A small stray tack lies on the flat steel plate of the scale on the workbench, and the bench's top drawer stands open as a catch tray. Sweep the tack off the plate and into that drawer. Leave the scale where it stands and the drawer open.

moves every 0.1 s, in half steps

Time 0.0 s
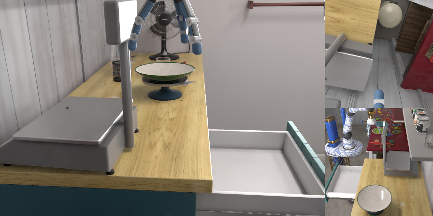C521 R503528423500600500460500408142t500418647i571541647m429541647e558492370

hold
R502504509499506504500t500506500i495497500m505497500
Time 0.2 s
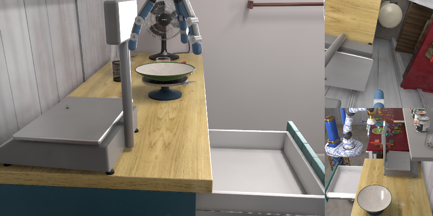C521 R503528423500600500460500408142t500418647i571541647m429541647e558492370

R508510520500516508500t500512500i490494500m510494500
R513516534501524513500t500511500i490494500m510494500
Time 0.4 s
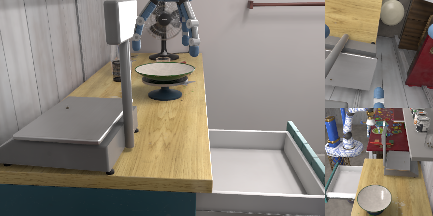C521 R503529425497600500455499411135t500424647i565538647m435538647e559492370

R515520540502530517500t500509499i491495499m509495499
R516522545500532518500t500506500i491495500m509495500
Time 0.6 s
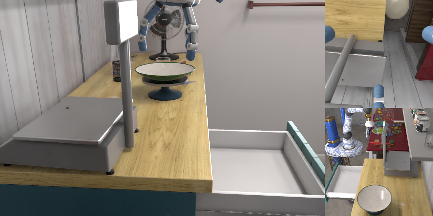C521 R505532430490599501444495417119t500432647i558533647m442533647e561491370

R516522545499534520500t500505500i490495500m510495500
R513522544497532520500t500506500i490494500m510494500
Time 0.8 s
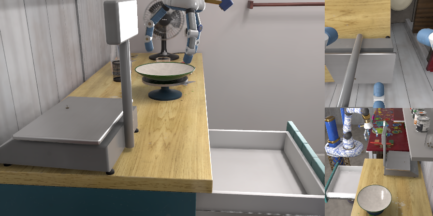C521 R506534435483598502435490425108t500435647i552530647m448530647e564491370

R511522543497532520500t500507500i490494500m510494500
R510522545497532520500t500508500i490494500m510494500
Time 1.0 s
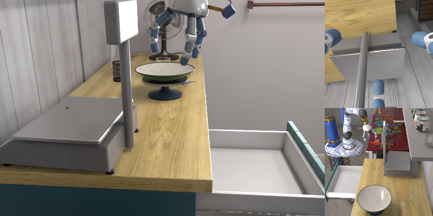C521 R507536440476597503427484433095t500440647i546527647m454527647e565491370

R510522545496532519500t500508500i490494500m510494500
R508522545494530519500t500508500i490494500m510494500
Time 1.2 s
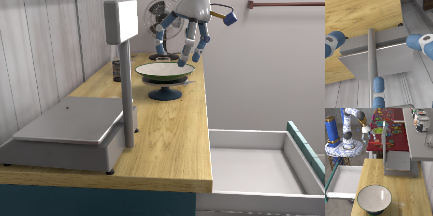C521 R508539444470595504421478443083t500445647i540523647m460523647e566491371

R506524546494530519500t500508500i490494500m510494500
R502524546493530521500t500508500i489494500m511494500
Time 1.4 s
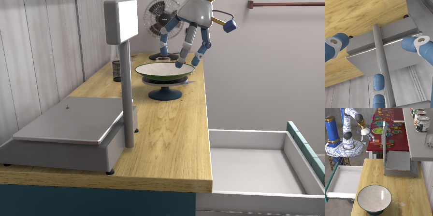C521 R508541449464593505417471452071t500450647i534520647m466520647e566491373

R500524545491532521500t500510500i489494500m511494500
R496524546489532520500t500512500i489494500m511494500
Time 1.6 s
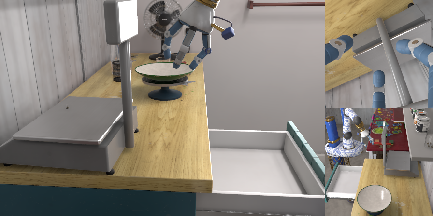C521 R508544454457590507415463463056t500456647i528516647m472516647e566492375

R491524547488530518500t500512500i489494500m511494500
R491524547488530518500t500512500i490494500m510494500
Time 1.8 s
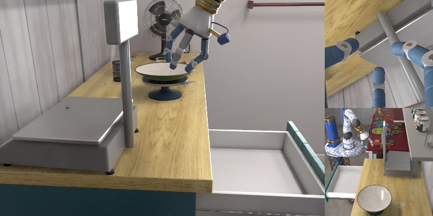C521 R506546459453588507414456474042t500464647i522513647m478513647e565493378

R489524547486530517500t500513500i495497500m505497500
R485524546484530515500t500513500i496497500m504497500
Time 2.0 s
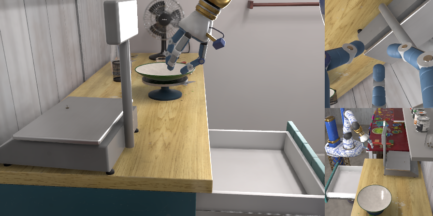C521 R505549464448585508415449487031t500472647i518511647m482511647e565495381

R481524547484528517500i498499499m502499499
R477526548484528517500t500502498i494496497m506496497
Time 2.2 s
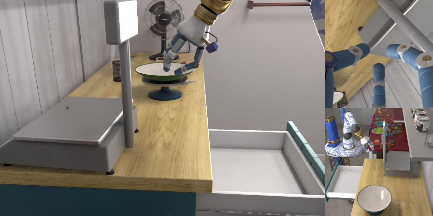C521 R503551469444582508417444499025t500478647i517510647m483510647e563497386

R475526548481528518500t500503500i499500500m501500500
R471526547479526518500t500502499i498499499m502499499
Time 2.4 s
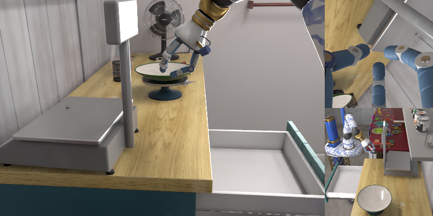C521 R501553473441580508420440508021t500478646i514508645m486508645e562500390

R467526546479524520500t500506499i496497498m504498498
R464524541479524518500t500501501i501501501m499501501
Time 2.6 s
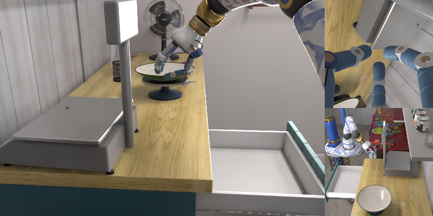C521 R496557479435576507427436523016t500481645i513507645m487507645e560504396

R461524538478524517500t500501500i499500500m501500500
R457522537475522519500t500503499i496498499m504498499
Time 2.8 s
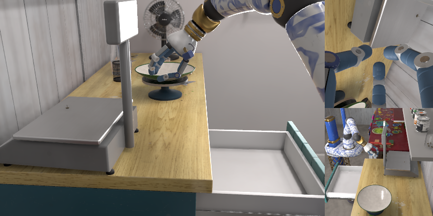C521 R492559483432573506433434534018t500481646i513508646m486508646e559508400

R455522535475522519500t500501500i502501501m498501501
R454522532475522519500
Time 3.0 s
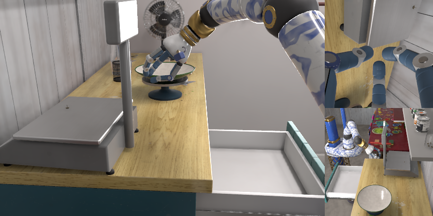C521 R487561487427569505441434546015t500483646i513508646m487508646e557513405

R451520528476520517500t500498501
R449518525474520517500
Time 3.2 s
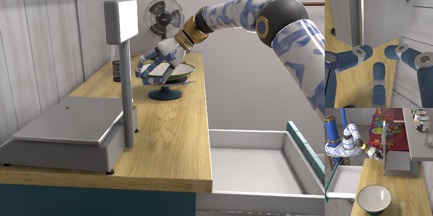C521 R481563490424565504448435556020t500482646i515509647m485509647e556518409

R448516521472518516500
R447514519471518518500
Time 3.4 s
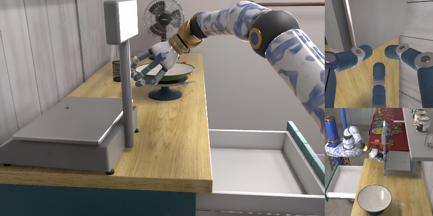C521 R476565492421561502456439566021t500481646i515509647m485509647e554523413

R445514516471518518500
R444514512470516516500i501500500
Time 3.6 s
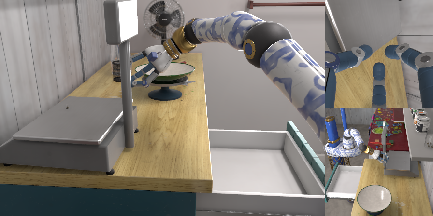C521 R471566493418557502462443573021t500481646i515509647m485509647e552529416

R443512507470514516500
R439512505474512515500
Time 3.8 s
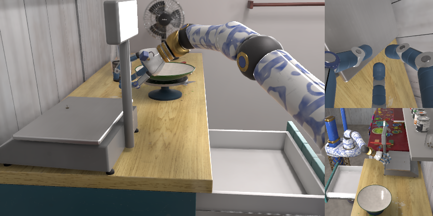C521 R465567494415553499469450581021t500481646i516509647m485509647e550536419

R437512498483510512500
R434510491491506510500
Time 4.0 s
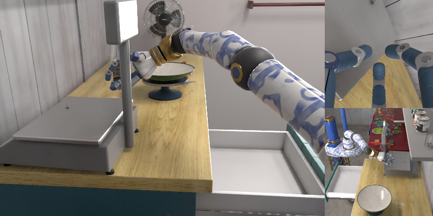C521 R457568493412548499475456586021t500481646i516509647m485509647e547542420

R428508482496504509500
R430508476
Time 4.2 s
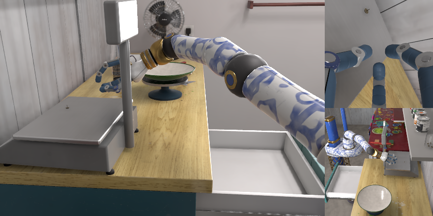C521 R449569491411546499477456587021t500481646i516509647m485509647e544546420

R433508468501502506500
R445508471501502506500
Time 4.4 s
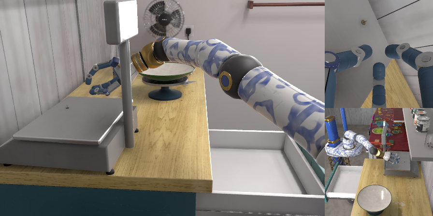C521 R442570488410544500478456587021t500481646i516509647m485509647e541546418

R458504476
R476502486502500502500
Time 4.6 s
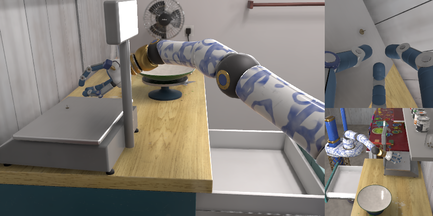C521 R438571486410543500479455587021t500481646i516509647m485509647e539545417

R491500494
hold
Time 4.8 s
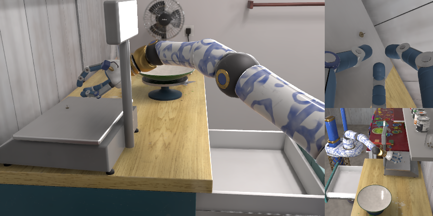C521 R438571485409543500479455587021t500481646i516509647m485509647e538545416

hold
R498500500i499500500m500499500
R487500495500502502500t500505500i495498500m504497500
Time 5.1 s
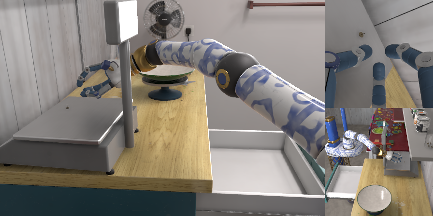C521 R438571485409543500479455587021t500481646i516509647m485509647e538545416

R474502488499502504500
R461504483499502504500t500505500i495497500m505498500
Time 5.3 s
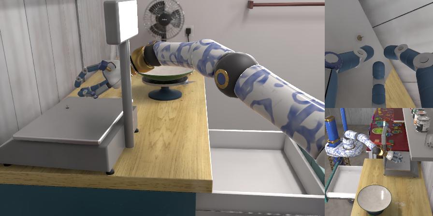C521 R435571484409541501480455587015t500485647i513508647m487507647e537545416

R455506482501502506500t500505500i495497500m505497500
R455508483501502506500t500505500i495497500m505497500
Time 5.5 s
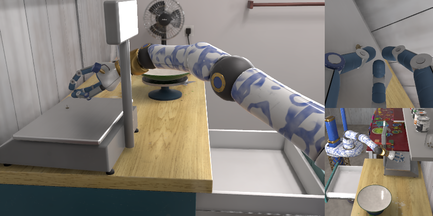C521 R430572482408540501482454587009t500487647i511506647m489506647e535546415

R458510484t500505500i495497500m505497500
R464518488499500504500t500505500i495497500m505497500
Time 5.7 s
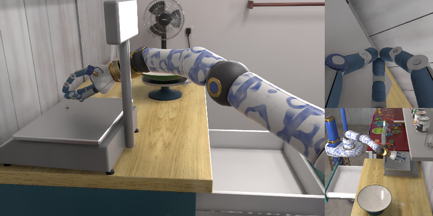C521 R427572481408538502483454587004t500490647i508505647m492505647e533549414

R472522489t500505500m504498499
R483524494t500502499i496498498m504498498
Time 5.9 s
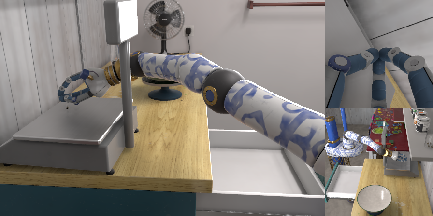C521 R423575479407537502483454587000t500492647i507504648m493504648e531553414

R492524498t500505498i493496496m507496496
R498514500i493495496m507496496
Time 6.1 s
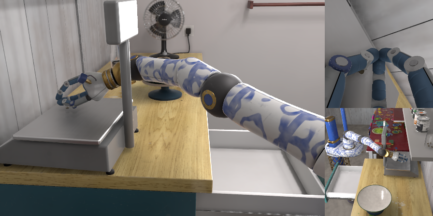C521 R422578479407537502483454587000t500492647i506504648m493504648e530555414

Rt500505498
R500498500
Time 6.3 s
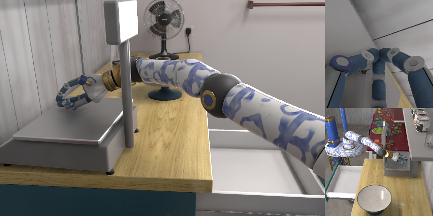C521 R422578479407537502483454587000t500493647i506504648m493504647e530555414

hold
hold
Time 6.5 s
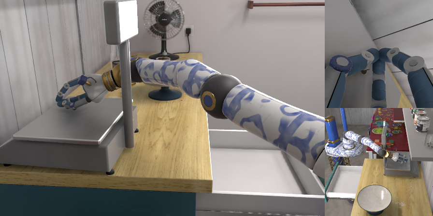C521 R422578479407537502483454587000t500493647i506504648m493504647e530556414

hold
R500502500
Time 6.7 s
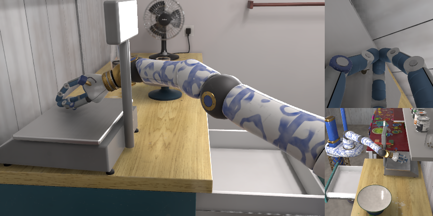C521 R422578479407537502483454587000t500493647i506504648m493504647e530556414

R500506500
R500508500
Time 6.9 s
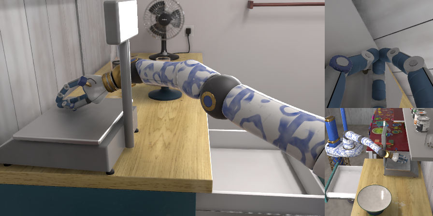C521 R422579479407537502483454587000t500493647i506504648m493504647e530556414

R500508500
R500510500
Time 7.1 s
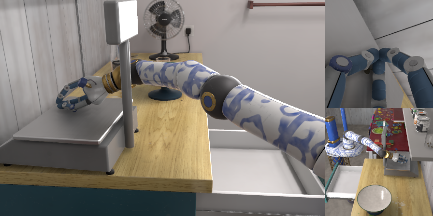C521 R421580479407537502483454587000t500493647i506504648m493504647e530556414

R500510500
R502508500i494496496
